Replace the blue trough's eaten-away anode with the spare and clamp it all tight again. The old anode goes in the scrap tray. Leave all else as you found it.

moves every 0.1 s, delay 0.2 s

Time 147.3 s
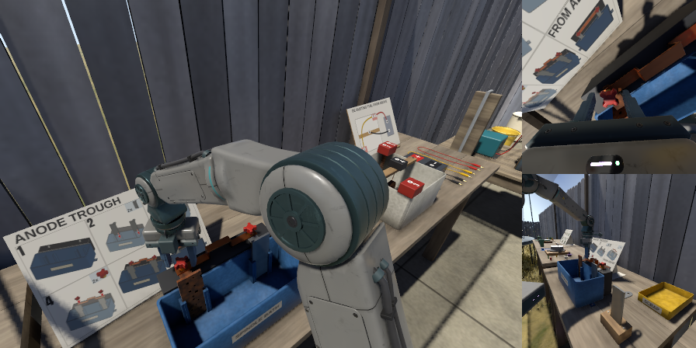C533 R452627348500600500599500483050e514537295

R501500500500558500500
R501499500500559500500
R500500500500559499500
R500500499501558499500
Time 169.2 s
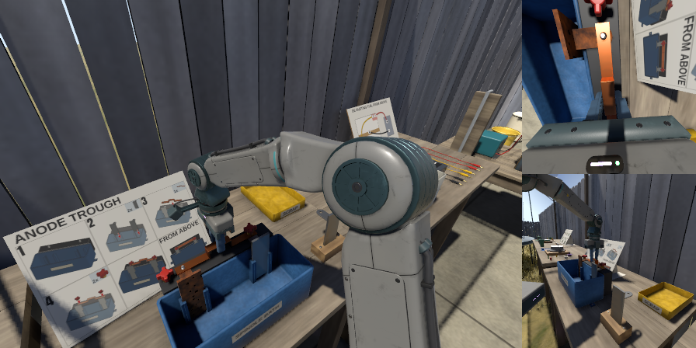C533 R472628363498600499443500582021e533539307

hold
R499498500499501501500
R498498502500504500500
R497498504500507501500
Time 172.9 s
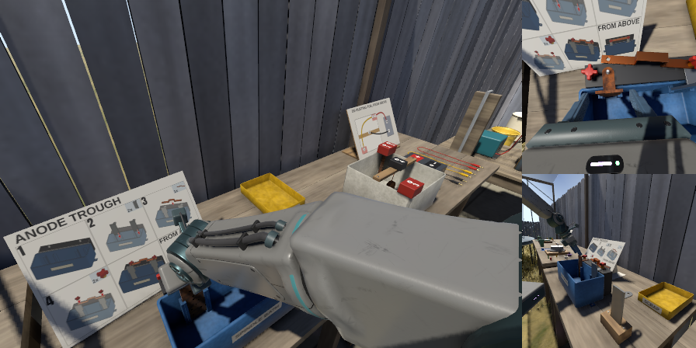C533 R460621336470585543582500557074e534527259

R495521508
R494527509
R494522507
R496514504
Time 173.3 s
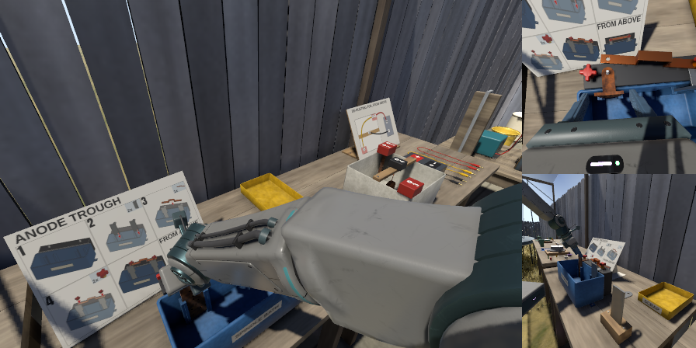C533 R459626338470585543582500557074e533527267

R498507502500499500460
R500502500500499500460
R500500500500500500460
R500500500500500500490
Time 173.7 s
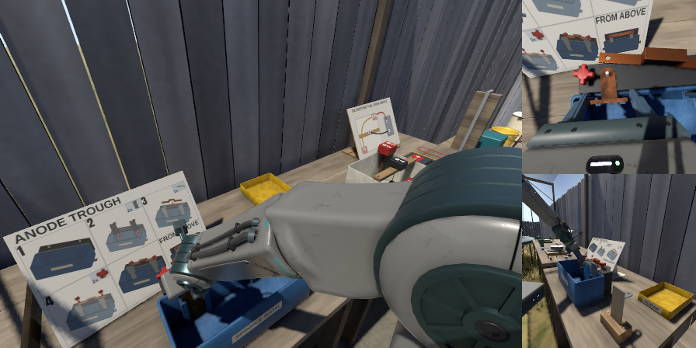C533 R458632339470585543581500558056e531528273

R500498500500500500490
R500490500500500500490
R500480501
R500467501
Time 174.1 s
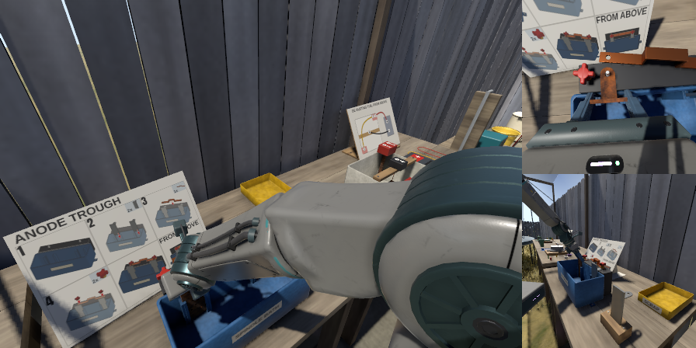C533 R458631339470585543581500558056e532528272

R500458500
R500448500
R500441500
R501438502500502502500
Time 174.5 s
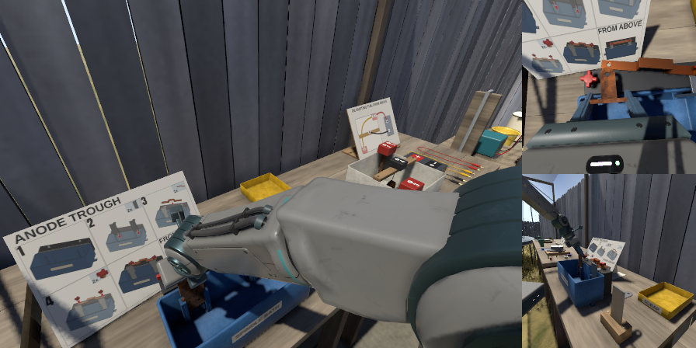C533 R458618339470585542581500558056e534527261

R505440506499505503500
R515449517496515507500
R526461528492525512500
R534479537489532516500
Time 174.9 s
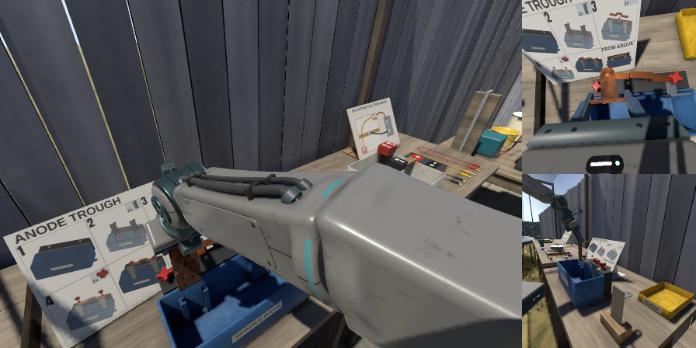C533 R459594341469585542584503554056e536527252

R538493540488535517500
R539501540488537518500
R539502540488537518500
R538502539488536518500
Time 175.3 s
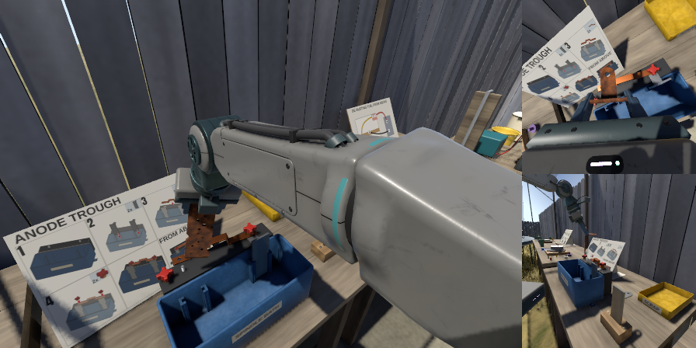C533 R473587355470585542595529510056e536527256

R538503540488536517500
R538503540488536517500
R538502539488536518500
R538502539488536518500
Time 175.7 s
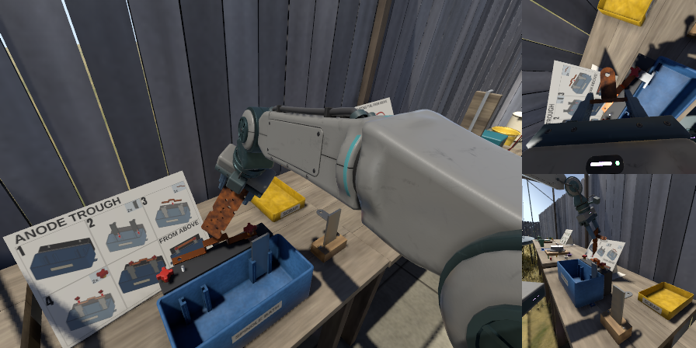C533 R488588372470585543576548457056e537527266

R538502539487536518500
R537502539487536518500
R538503540488537518500
R537505541489537518500
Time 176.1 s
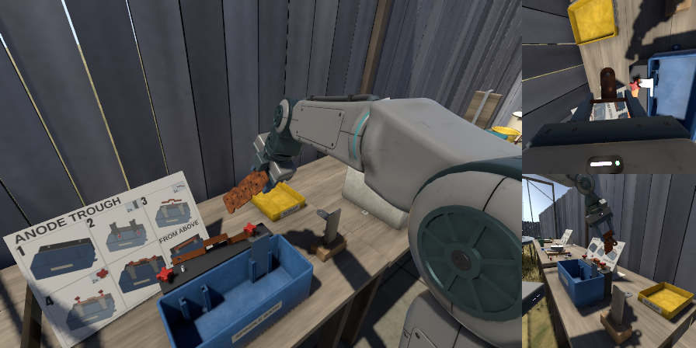C533 R504590388470585543531551419056e540529279

R535508542489536518500
R531516545488534518500e512516543
R525524548489533517500e512521547
R517532548491528514500
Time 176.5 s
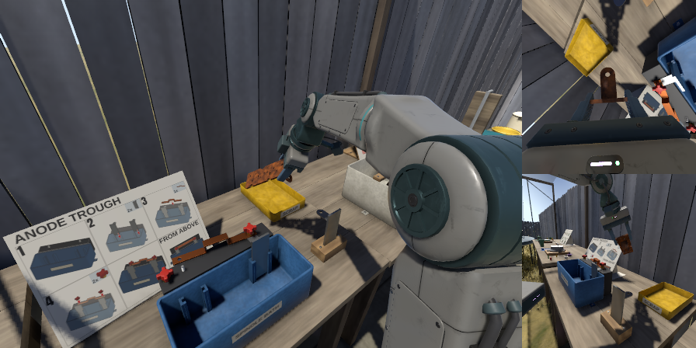C533 R519593405471585543474536410056e544534295

R508537544493522511500
R499541541495517509500
R496544539497514507500
R493545538497512506500
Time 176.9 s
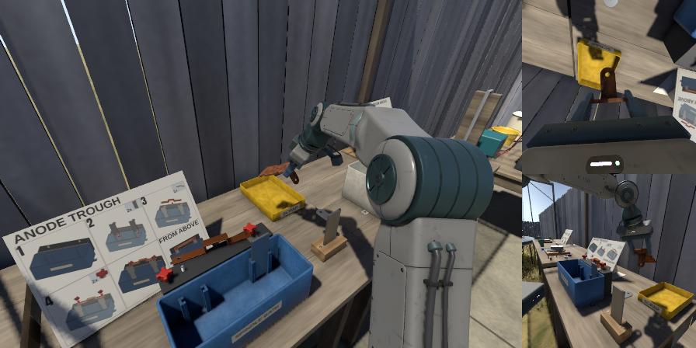C533 R525607424471586542438517424056e546544315

R492545537497511506500
R492545537498510506500
R492543535498510506500
R494535529498509505500
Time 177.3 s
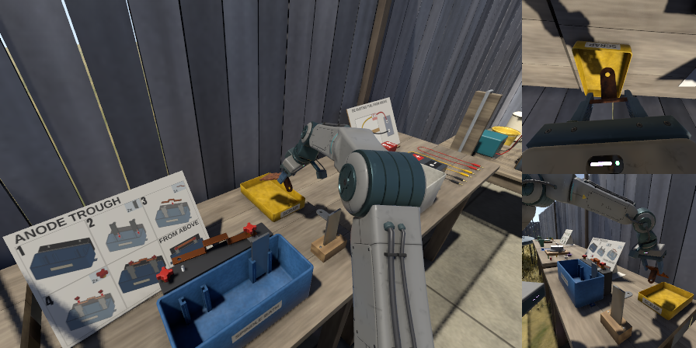C533 R523626440472586542424507435056e543559331

R495525521499506504500
R497511511
R499501503501501501500
R499497500
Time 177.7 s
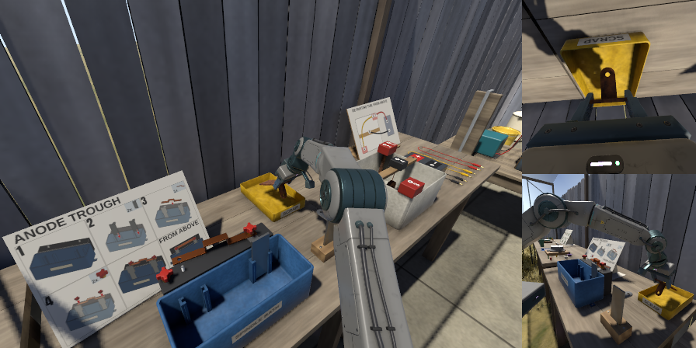C533 R521640451471586542417500444056e541571340

hold
hold
hold
R500497500
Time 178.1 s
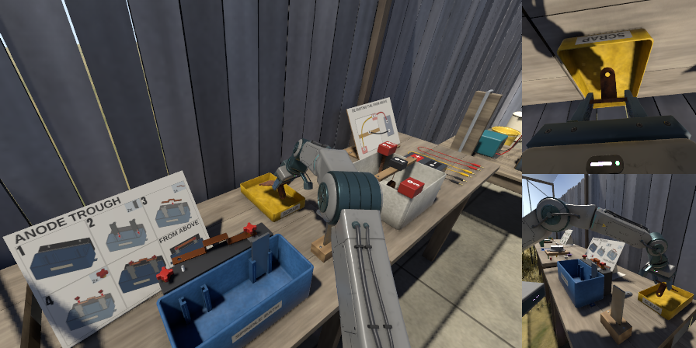C533 R520640451471586543417500445056e541571340

R500497500
R500497500
R500497500502500501500
hold
hold
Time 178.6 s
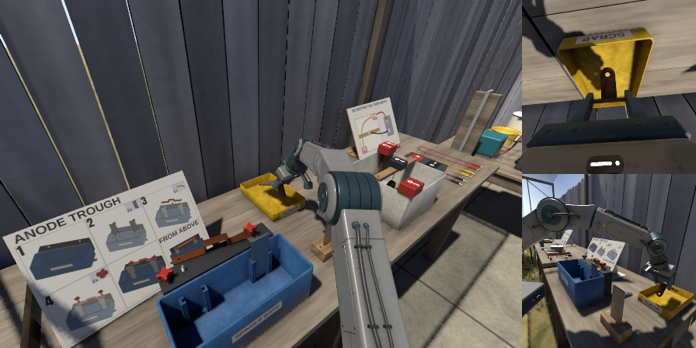C533 R520640451471586543417500444056e541571340

R500509500501499501500
R500520500502498501500
R501527500
R500524500502499501500
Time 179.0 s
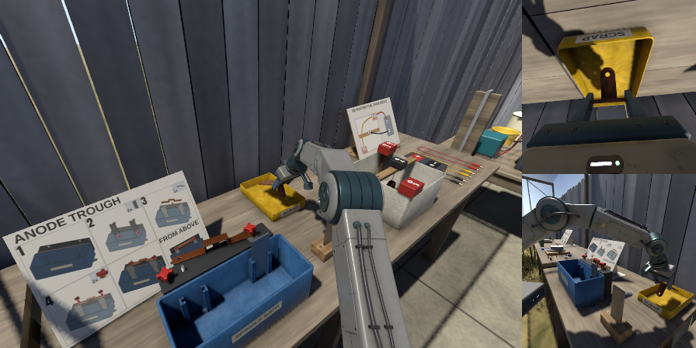C533 R520642451470585544417500444056e542572341

R499519500502499501500
R500513500
R500505500
hold
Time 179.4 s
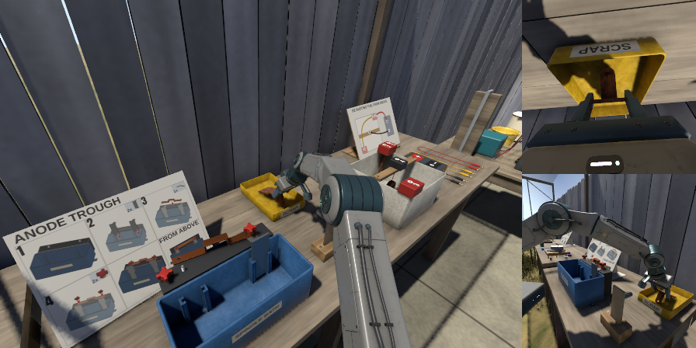C533 R520652452469584545418500442056e543575342

hold
R500504499499500500518
hold
R500503500
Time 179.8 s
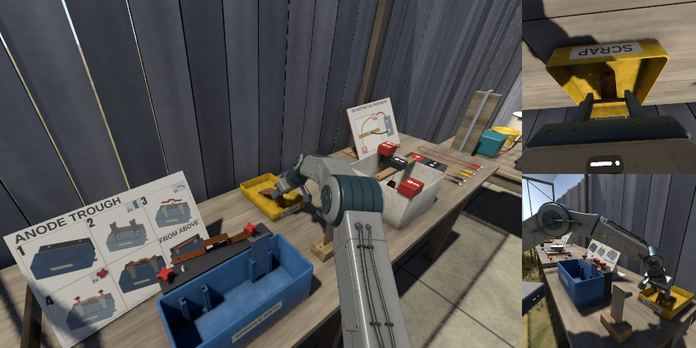C533 R520652452469584545418501442068e543575342

hold
R500493500
R500479500
R503464495500495497500
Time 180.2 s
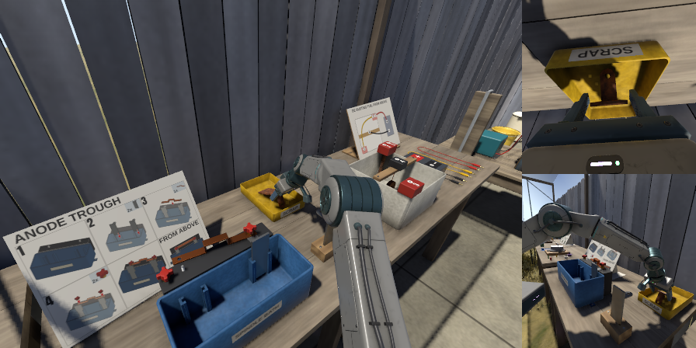C533 R520652452469584545418500442074e543575342

R508454489500488491500
R513450481500480486500
R516448475499473482500
R521452467498467480500
